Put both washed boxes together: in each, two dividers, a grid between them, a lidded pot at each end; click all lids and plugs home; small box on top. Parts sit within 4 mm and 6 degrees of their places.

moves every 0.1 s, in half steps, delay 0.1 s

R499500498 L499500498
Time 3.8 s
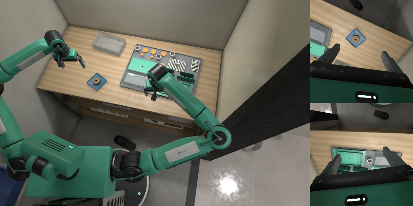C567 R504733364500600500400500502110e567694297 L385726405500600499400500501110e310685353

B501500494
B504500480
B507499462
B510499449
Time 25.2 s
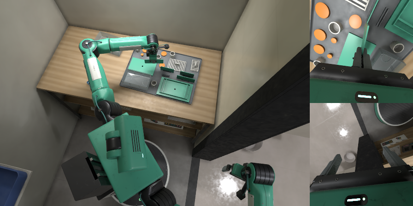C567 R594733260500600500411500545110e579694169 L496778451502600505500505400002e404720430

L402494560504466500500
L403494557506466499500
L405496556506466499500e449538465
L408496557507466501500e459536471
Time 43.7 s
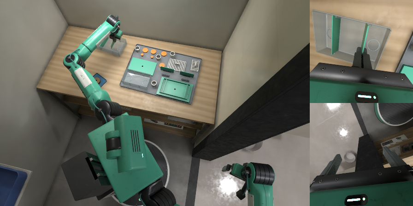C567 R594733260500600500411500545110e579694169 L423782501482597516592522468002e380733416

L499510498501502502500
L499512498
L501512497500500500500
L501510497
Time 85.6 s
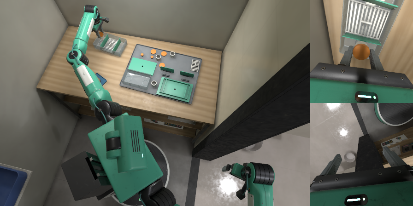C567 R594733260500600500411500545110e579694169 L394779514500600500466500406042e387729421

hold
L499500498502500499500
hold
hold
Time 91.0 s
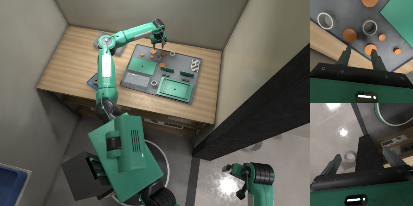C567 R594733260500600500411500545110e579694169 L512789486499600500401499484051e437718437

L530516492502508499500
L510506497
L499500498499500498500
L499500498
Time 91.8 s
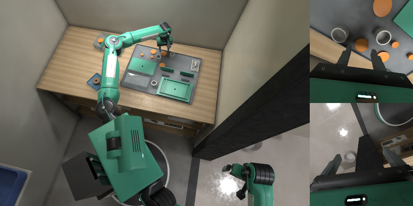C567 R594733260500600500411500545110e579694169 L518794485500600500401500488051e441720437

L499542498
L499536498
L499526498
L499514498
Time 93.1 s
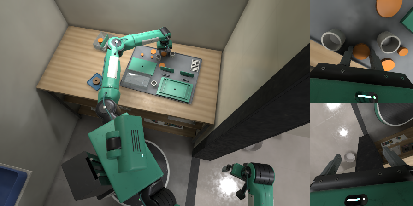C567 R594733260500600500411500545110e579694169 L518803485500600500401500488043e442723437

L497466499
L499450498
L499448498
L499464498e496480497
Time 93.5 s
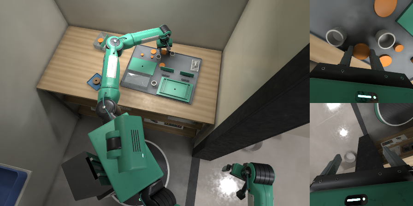C567 R594733260500600500411500545110e579694169 L517797485500600500401500488043e441721437

hold
hold
L500500500
hold
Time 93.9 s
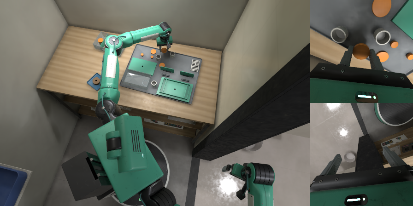C567 R594733260500600500411500545110e579694169 L518792485500600500401500488043e440719437

L497498499
L486490494495494498500
L471478486485486496500
L457472481479482495500
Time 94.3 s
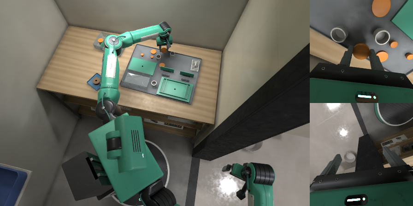C567 R594733260500600500411500545110e579694169 L516791484501600497401500485043e437718437

L454474480478480495500
L455478482478480495500
L461482484479482495500
L473488486487488495500
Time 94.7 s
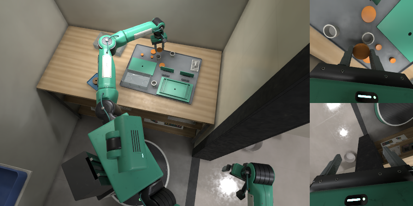C567 R594733260500600500411500545110e579694169 L507785481506598481404500471043e428719436

hold
hold
L500500500498500501500
hold
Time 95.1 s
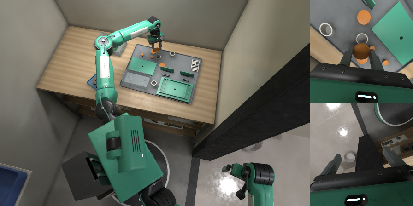C567 R594733260500600500411500545110e579694169 L505784479508597477405500467043e427719436

hold
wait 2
L497502499
hold
L496500497
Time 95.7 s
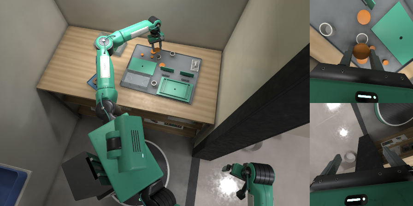C567 R594733260500600500411500545110e579694169 L504784480508597477406500467043e427720436

hold
hold
hold
L502518490
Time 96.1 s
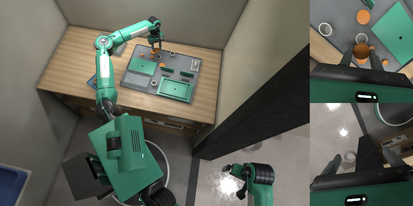C567 R594733260500600500411500545110e579694169 L504784479508597477406500467043e427720436

L506536481
L507542479
L508536480
L504524485
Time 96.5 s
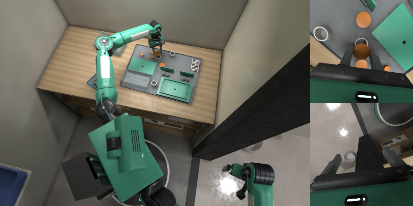C567 R594733260500600500411500545110e579694169 L506792476508597477405500467043e427722436

L501516488
L502508490
L504504489502500499500
L503504492504500500500
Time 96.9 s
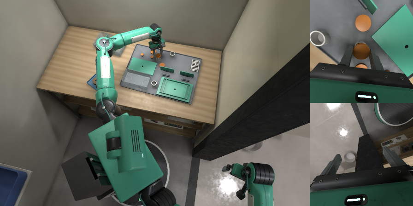C567 R594733260500600500411500545110e579694169 L507794473508597477406500467043e426722436

L500504496508500503500
L498504496514500506500
L499502498521500507500
L501504497527500509500e495486498
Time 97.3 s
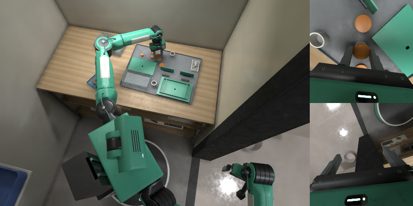C567 R594733260500600500411500545110e579694169 L507795473505599485406500467043e425722436

L499506498527500509500
L499512498516500505500
L497518499
L497518499
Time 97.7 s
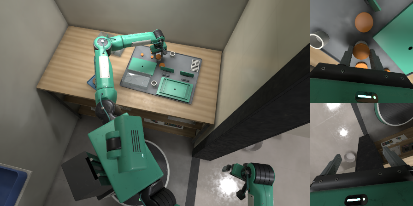C567 R594733260500600500411500545110e579694169 L507796473500600500405500467043e424720436

L497522499
L497524499
L497518499
L497504499
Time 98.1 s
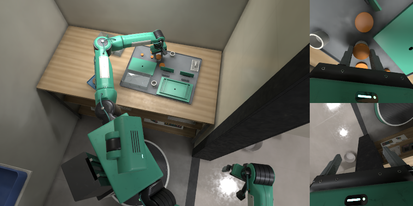C567 R594733259500600500411500545110e579694169 L507796473500600500406500467043e425720436

L497486499
L497460499
L498444496
L498462496
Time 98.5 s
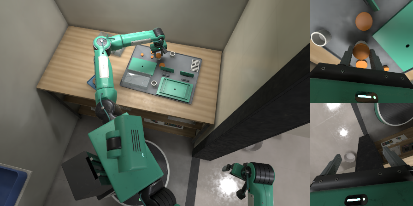C567 R594733260500600500411500545110e579694169 L507789473500600500405500467043e423719435

hold
hold
hold
hold
L474488506502492499500
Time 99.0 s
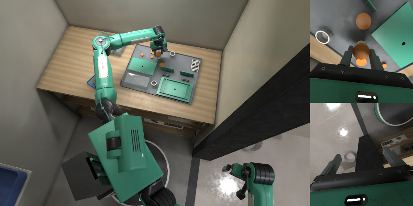C567 R594733260500600500411500545110e579694169 L507788473500600500405500467043e423719435

L447476515500482500500
L422472523500476500500
L407476528500472500500
L398478533500468500500
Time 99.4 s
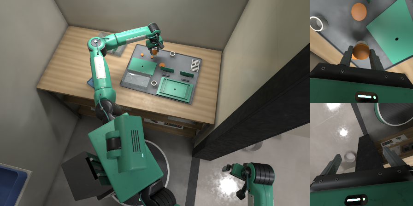C567 R594733260500600500411500545110e579694169 L497784476500600500410500457043e415720433

L400482532500468500500
L398484533500468500500
L400484532500468500500
L397486531500466500500
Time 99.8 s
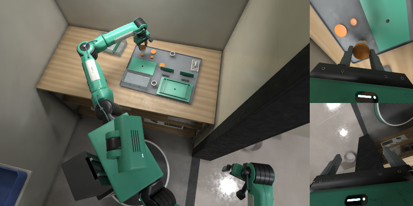C567 R594733260500600500411500545110e579694169 L476779483501600500422501437043e400723428

L397488531499466503500
L397492531499468503500
L400496532500468500500
L398504533500468500500e469518478
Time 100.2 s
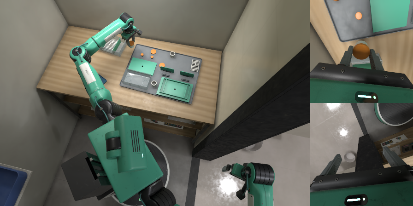C567 R594733260500600500411500545110e579694169 L451776492500600500443500418043e388727422

L402510528501470502500e474520479
L424516522501476502500
L450520516500484500500
L472514507500492500500
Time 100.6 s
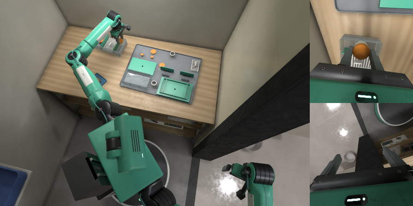C567 R594733260500600500411500545110e579694169 L433779498500600500461500408043e384730419

hold
L499500498
hold
hold
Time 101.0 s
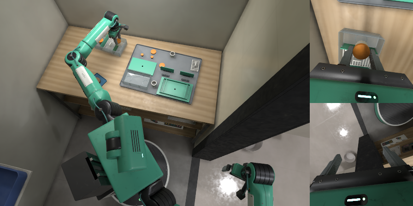C567 R594733260500600500411500545110e579694169 L431780498500600500463500407043e384730419

hold
L499516498
L502534499
L502550499
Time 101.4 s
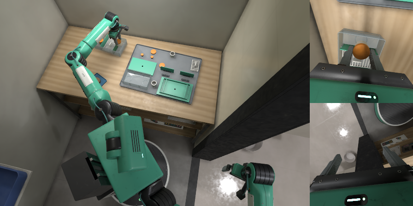C567 R594733260500600500411500545110e579694169 L431784498500600500462500407043e384730419

L500554500
L497548499
L499538498502500499500
L499526498
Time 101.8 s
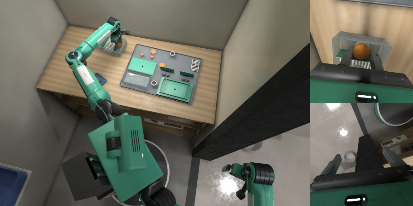C567 R594733260500600500411500545110e579694169 L431793498500600499462499407043e384730419

L498516496
hold
L499502498
hold
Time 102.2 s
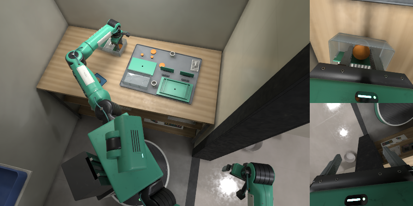C567 R594733260500600500411500545110e579694169 L431796498500600500462500407043e384730419

hold
L499500498500500500510
L499500498500500500508
hold
hold
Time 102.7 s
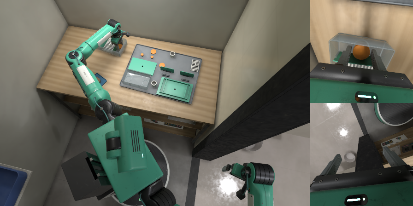C567 R594733260500600500411500545110e579694169 L431796498500600500462500407051e384730419

L497496499
L497472499
L503448496
L529442481500498500500
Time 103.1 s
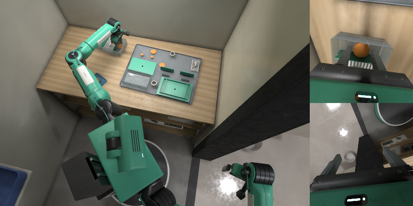C567 R594733260500600500411500545110e579694169 L431790498500600500462500407051e384730419

L556450465500498500469
L578466455500498500500
L586480448
L590490447500498500500
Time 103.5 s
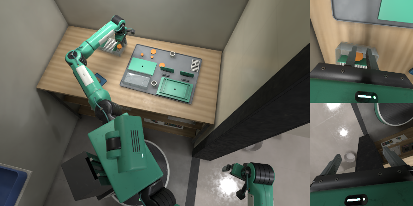C567 R594733260500600500411500545110e579694169 L447782490500600500464500407020e385729420

L591494446500496500500
L594494447
L591494446
L591496446499498498500
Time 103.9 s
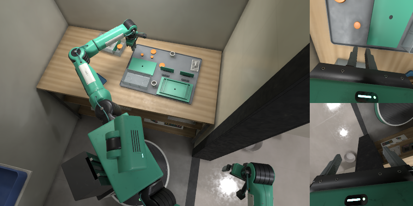C567 R594733260500600500411500545110e579694169 L464781480500600501466501406020e389727423

L591498446500496500500
Re499500498 L591500446e551478526
L594500447499498498500
L592498448499498498500
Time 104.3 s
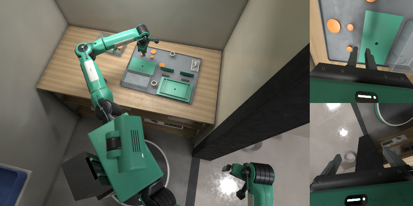C567 R594733260500600500411500545110e579694169 L484781468499600501467500405020e399724428

L590504447
L591504446499498498500
L591506446499496498500e572478520
L590510447500496500500e580476518
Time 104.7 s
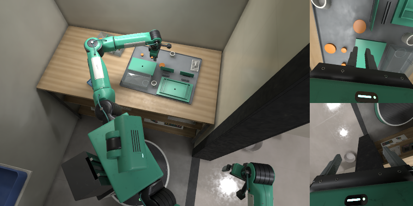C567 R594733260500600500411500545110e579694169 L504781457500600500469500405020e413719433

L585512451e576478514
L567516460
L547516472499498498500
L523512484
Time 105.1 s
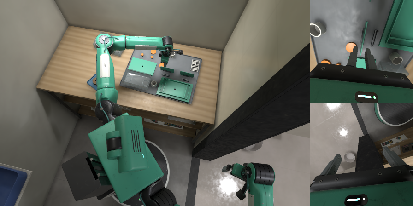C567 R594733260500600500411500545110e579694169 L521785447499600500471500404020e431715436

hold
hold
hold
L500500500
L500504500
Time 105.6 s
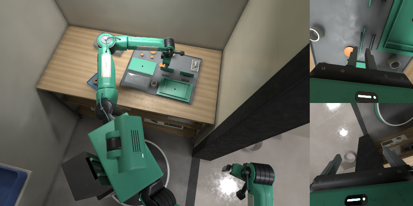C567 R594733260500600500411500545110e579694169 L522785446500600500471500404020e431715436

L499518498
L499534498
L500548500
L500552500
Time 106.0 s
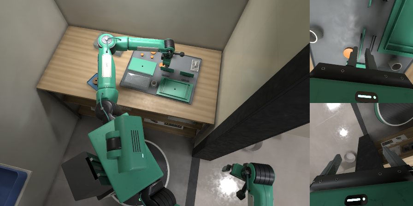C567 R594733260500600500411500545110e579694169 L523790446500600500471500404020e433717436

L499544498
L499530498
L499516498
L499508498
